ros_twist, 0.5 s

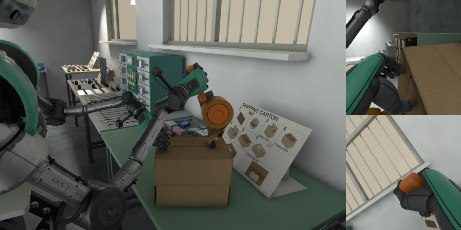R 609 79 457, 51 86 4, 74 -46 49, 0, tips 38 68 101, 20 37 78, 6 34 77, -8 27 75, -19 29 76. L 482 70 204, 64 -40 -66, 49 87 -5, 60, tips 11 -11 124, 17 -84 125, 4 -86 125, -13 -86 121, -28 -89 109. Base. Camera 138 -634 574, 45 83 -31, 88 -47 1

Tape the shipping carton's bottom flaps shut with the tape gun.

right_twist: {linear: {x: 0.000, y: 0.000, z: 0.000}, angular: {x: 0.00, y: 0.00, z: 0.00}}
right_gripper: {position: 0.000}
right_thumb: {thumb_x: 0.000, thumb_y: 0.000, thumb_z: 0.000}
right_index: {index_x: 0.000, index_y: 0.000, index_z: 0.000}
right_middle: {middle_x: 0.000, middle_y: 0.000, middle_z: 0.000}
right_ring: {ring_x: 0.000, ring_y: 0.000, ring_z: 0.000}
right_little: {little_x: 0.000, little_y: 0.000, little_z: 0.000}
left_twist: {linear: {x: 0.039, y: 0.045, z: 0.034}, angular: {x: 0.02, y: 0.04, z: 0.00}}
left_gripper: {position: 0.072}
left_thumb: {thumb_x: 0.000, thumb_y: 0.011, thumb_z: -0.002}
left_index: {index_x: 0.001, index_y: -0.008, index_z: -0.001}
left_middle: {middle_x: 0.000, middle_y: -0.010, middle_z: 0.000}
left_ring: {ring_x: 0.000, ring_y: -0.008, ring_z: 0.000}
left_little: {little_x: 0.000, little_y: -0.007, little_z: -0.002}
cmd_vel: {linear: {x: 0.000, y: 0.000}, angular: {z: 0.000}}
